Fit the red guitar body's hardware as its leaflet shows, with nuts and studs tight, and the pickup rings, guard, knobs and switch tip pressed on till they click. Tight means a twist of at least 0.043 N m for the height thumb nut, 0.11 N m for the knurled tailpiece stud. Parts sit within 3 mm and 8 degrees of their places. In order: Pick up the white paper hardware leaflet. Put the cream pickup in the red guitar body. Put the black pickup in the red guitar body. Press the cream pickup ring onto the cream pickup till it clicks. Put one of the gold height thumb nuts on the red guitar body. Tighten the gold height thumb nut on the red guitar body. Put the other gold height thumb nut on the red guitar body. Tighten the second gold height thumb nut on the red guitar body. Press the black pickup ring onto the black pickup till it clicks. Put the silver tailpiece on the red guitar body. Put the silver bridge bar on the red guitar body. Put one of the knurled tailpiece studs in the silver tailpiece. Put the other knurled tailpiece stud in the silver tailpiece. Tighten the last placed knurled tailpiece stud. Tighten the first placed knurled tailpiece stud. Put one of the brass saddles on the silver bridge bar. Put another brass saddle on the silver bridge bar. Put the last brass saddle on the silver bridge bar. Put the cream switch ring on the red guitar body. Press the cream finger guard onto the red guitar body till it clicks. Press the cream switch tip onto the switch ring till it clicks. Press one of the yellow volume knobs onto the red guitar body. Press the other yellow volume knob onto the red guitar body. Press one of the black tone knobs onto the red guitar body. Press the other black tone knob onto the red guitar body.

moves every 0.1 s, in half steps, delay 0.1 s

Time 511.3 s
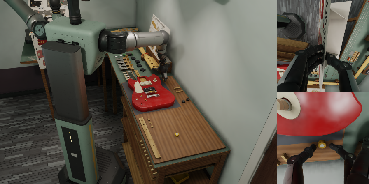C536 R563771678516598507474497597035t500473645i523602629m500525646r477603629e540654614 L351681703497600506459493591000t500509644i523493646m500494646r477494645e299602649

R499506498
hold
hold
hold
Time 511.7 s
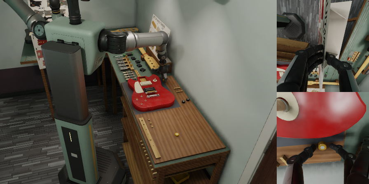C536 R563772678516598507474498597035t500473645i523602629m500525646r477603629e539655615 L350681702497600506459493591000t500509644i523493646m500494646r477494645e299602649

Rt500501500
Rt500502500m500499500
Rt500505500m500496500
hold
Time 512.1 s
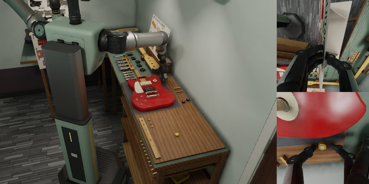C536 R563772678516598507474498597034t500473645i523602629m500525646r477603629e539655615 L350681702497600506459493591000t500509644i523493646m500494646r477494645e299602649

Rt500505500m500496500
Rt500506500m500496501
Rm500496500
Rt500506499m500495500
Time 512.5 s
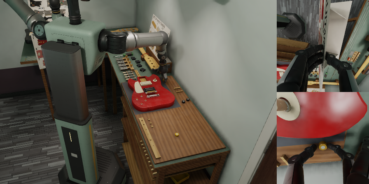C536 R563772678516598506474498597028t500475646i523602629m500520647r477603629e539655615 L350681702497600506459493591000t500509644i523493646m500494646r477494645e299601649

Rt500507499m500494500
Rt500507499m500495500
Rm500495500
Rt500505499m500495498
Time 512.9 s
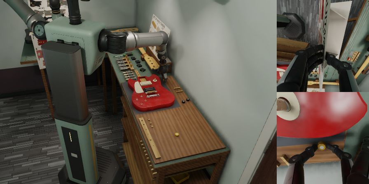C536 R563772678517598506474498597022t500476646i523602629m500515647r477603629e539655615 L350681702497600506459493591000t500509644i523493646m500494646r477494645e299601649

Rt500509497i500495504m500488495r500497502
Rt500514494i500494505m500482491r500494505
Rt500515495i500494505m500482492r500494505
Rt500515495i500494505r500494505
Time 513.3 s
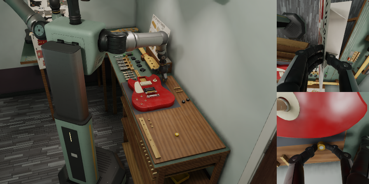C536 R563772678517598506474498597019t500477645i523599632m500513646r477600632e539655615 L350681702497600506459493591000t500509644i523493646m500494646r477494645e299601649

R499496498i500494505r500494505
R499490498i500493505r500493505
R501478497t500512496i500493504m500485494r500493505
R499460496t500508498i500495503m500490496
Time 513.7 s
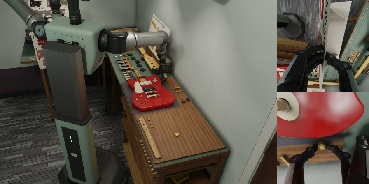C536 R563771678516598507474498597018t500478645i523591639m500514646r477591638e540655615 L351681703497600506459493591000t500509644i523493646m500494646r477494645e299602649

R493426486t500506498i500495503m500492497r500497502e523446480
R481408467i500494503r500499500e535436455
R456430433t500507498i500496502m500490496e546464432
R435468404500498500500t500509497i500496502m500488495r500499501e545486418
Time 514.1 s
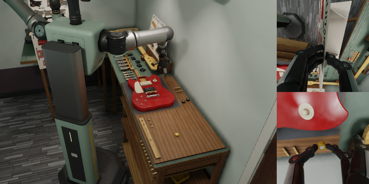C536 R559756674516598508474497597019t500478645i523583643m500514647r477587641e546645608 L350681702497600506459493591000t500509644i523493646m500494646r477494645e299602648

R426488391t500510497i500496502m500486494r500495502e537494421
R425496389t500511496m500484493r500496502e526498433
R426500391t500512496i500497501m500482493r500499500e518502440
R424500392t500514496m500481492r500497501e516504444
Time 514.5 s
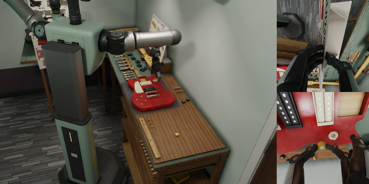C536 R545754653516598508474497596019t500478645i523580644m500514646r477583643e554642590 L351681702497600506459493591000t500509644i523493646m500494646r477494645e299602649

R424498392500500500500r500496502e515502450
R422500388t500511496i500499500m500483493r500495502 Lr500513494
R424500392t500510497m500485494r500496502
R424500392t500508497m500487495e505526463
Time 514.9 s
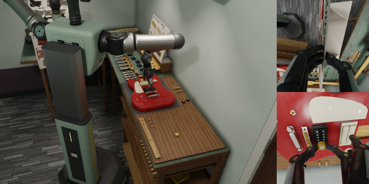C536 R526754627517598508474497596018t500478645i523577645m500514646r477579644e558643578 L351681702497600506459493591000t500509644i523494646m500494646r477494646e299602649

R424500392t500506498m500491496
R428502397i500502500r500501499
R441512417i500502499
R460518443i500502499m500490497r500502499
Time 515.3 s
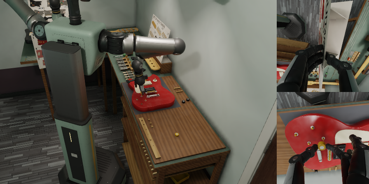C536 R511755605516598507474497596019t500478645i523579645m500515646r477578645e558649572 L351681702497600506459493591000t500509644i523494646m500494646r477494646e299602649

R478512467
hold
R501500497
hold
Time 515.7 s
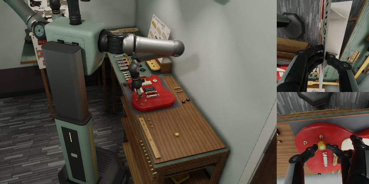C536 R507757599517598507474498597019t500478645i523580644m500515647r477580644e558652573 L351681702497600506459493591000t500509644i523494646m500494646r477494646e299602649

hold
hold
hold
R502500499
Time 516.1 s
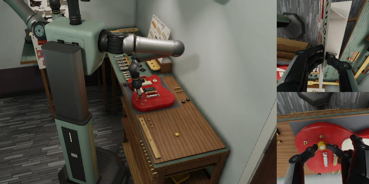C536 R507757599516598507474498597019t500478645i523580644m500515647r477580644e558652573 L351681702497600506459493591000t500509644i523494646m500494646r477494646e299602649

hold
hold
R499500498
R496502498
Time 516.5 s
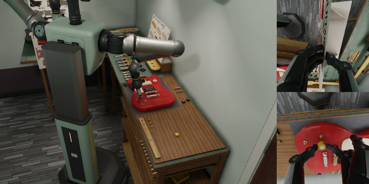C536 R507757599517598507474498597019t500478645i523580644m500515647r477580644e558652572 L351681702497600506459493591000t500509644i523494646m500494646r477494646e299602649

R492502495501500502500
R490502495
R488502493503500501500
R488502493503500501500
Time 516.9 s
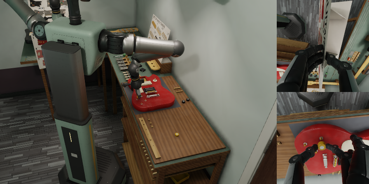C536 R505758599516598507474497596019t500478645i523580644m500515647r477580644e558653573 L351681702497600506459493591000t500509644i523494646m500494646r477494646e299602649

R490502495501500502500
R490502495501500502500
R491504497501500502500
R495504496e500510493
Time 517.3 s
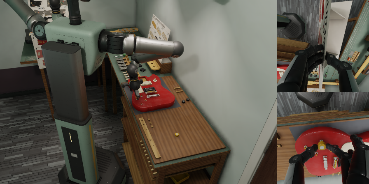C536 R503759598515599508474496596019t500478645i523580644m500515647r477580644e557654574 L351681702497600506459493591000t500509644i523494646m500494646r477494646e299602649

R501506497e502510484
R503506498e502508484
R504506499e502508484
R502506499e500506493
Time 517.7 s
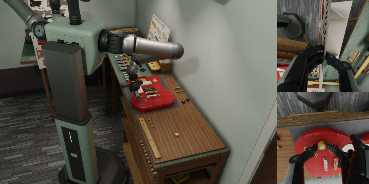C536 R503760598515599508474496596019t500478645i523580644m500515647r477580644e557656572 L351681702497600506459493591000t500509644i523494646m500494646r477494646e299602649

R499506498e500504500
R498508497e499504503
R499508498
hold
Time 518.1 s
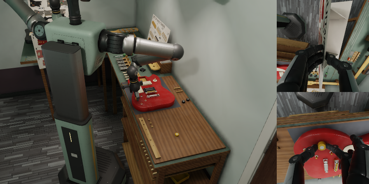C536 R503762598515599508474496596019t500478645i523580644m500515647r477580644e557657571 L351681702497600506459493591000t500509644i523494646m500494646r477494646e299602649

hold
Rt500507498m500488495
Rt500506499m500490496
Rt500504499m500493498
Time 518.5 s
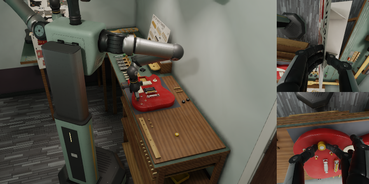C536 R503762598515599508474496596019t500478645i523580644m500514647r477580644e557657571 L351681702497600506459493591000t500509644i523494646m500494646r477494646e299602649

Rt500501500m500499500
Rt500500499m500501500
Rt500499500m500501500
Rm500501500
Rt500499500m500501500
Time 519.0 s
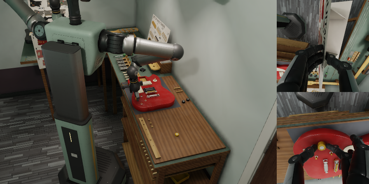C536 R503762598515599508474496596022t500477645i523580644m500516647r477580644e557657571 L351681702497600506459493591000t500509644i523494646m500494646r477494646e299602649

Rt500496500m500504500
Rt500494500i500510495m500507500r500509495
Rt500496500i500516491r500516491
Rt500499500i500516490r500516490
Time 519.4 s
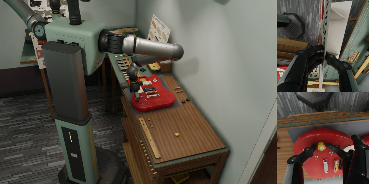C536 R503762598515599508474496596031t500473645i523585642m500521647r477584642e557658571 L351681702497600506459493591000t500509644i523494646m500494646r477494646e299602649

R501496497t500502500i500512491r500513491
R501486497t500503500i500508494r500508493
R499476498i500505496
R498476501i500503497r500503497
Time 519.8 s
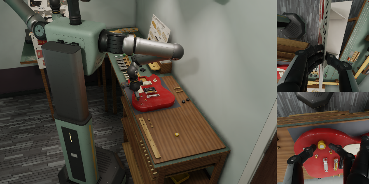C536 R503760598515599508474496596032t500474645i523601631m500523647r477600631e557657571 L351681702497600506459493591000t500509644i523494646m500494646r477494646e299602649

R498480508501500504500i500501499
R497490521500498522500i500503497
R497498528499498532500
R500504519501498523500
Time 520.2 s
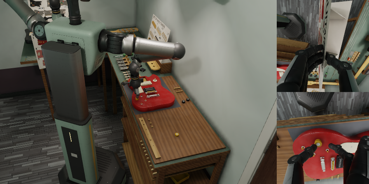C536 R502757602505600508474493596031t500475645i523600631m500523647r477602629e558654566 L350681703497600506459493591000t500509644i523494646m500494646r477494646e299602649

R500508507i500503497
R498512501
R499514498
R500518500
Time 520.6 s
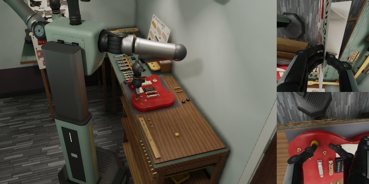C536 R502759603498600508474492596031t500475645i523600631m500523647r477602629e558652560 L351681702497600506459493591000t500509644i523494646m500494646r477494646e299602649

R498518501
R498518501
hold
hold
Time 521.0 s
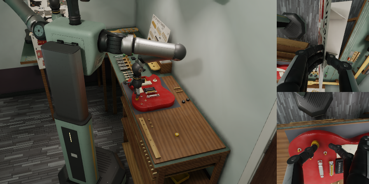C536 R502759603498600507474493596030t500476644i523600631m500523647r477602629e558652561 L350681702497600506459493591000t500509644i523494646m500494646r477494646e299602649

R499502503t500497502m500501499
R499486503t500496502
R500472500t500496502
R504464488t500499500m500501500
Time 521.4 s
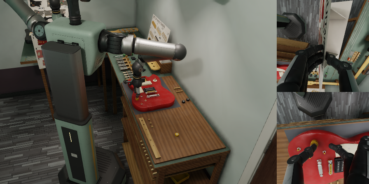C536 R502757604498600508474492596033t500473645i523600631m500524646r477602629e558652560 L351681703497600506459493591000t500509644i523494646m500494646r477494646e299602649

R530476454502498499500
R558494417
R574506397499498498500
R579512391497496499500e441456340
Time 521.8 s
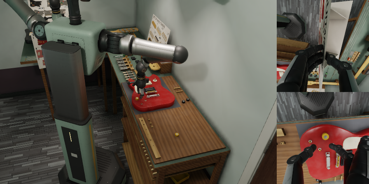C536 R510754592498600508473492596034t500473645i523600631m500524646r477602629e557647541 L350681703497600506459493591000t500509644i523494646m500494646r477494646e299602649

R578514396497496499500e430460364
R580514395497496499500e428462382
R576514398497496499500e430464407
R577514395497496499500e436468427
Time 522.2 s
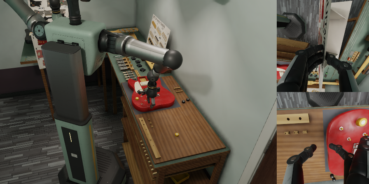C536 R528757569498600506470493595034t500473645i523600631m500525646r477602629e543637510 L351681702497600506459493591000t500509644i523494646m500494646r477494646e299602649

R577514395497496499500
R580514393499496498500
R578514396499496498500e468480473
R579514394496496498500e479486483
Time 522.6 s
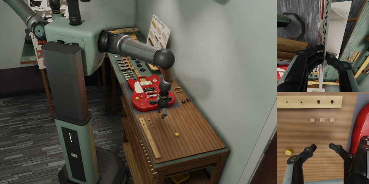C536 R545760547498600505467495594034t500473645i523600631m500525646r477602629e531631498 L351681702497600506459493591000t500509644i523494646m500494646r477494646e299602649

R577514395496496498500e490492492
R573516400497496499500e495498496
R558520417
R544522440
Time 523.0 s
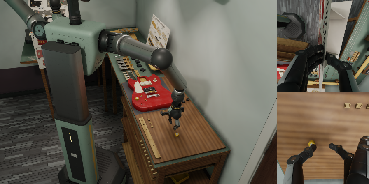C536 R561763525498600503464497593034t500473645i523600631m500525646r477602629e528629496 L351681702497600506459493591000t500509644i523494646m500494646r477494646e299601649

R524516467499500498500
hold
hold
hold
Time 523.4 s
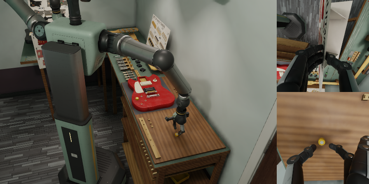C536 R566766519499600503464497593034t500473645i523600631m500525646r477602629e530631497 L351681702497600506459493591000t500509644i523494646m500494646r477494646e299602649

R496498498
hold
R496498498
hold
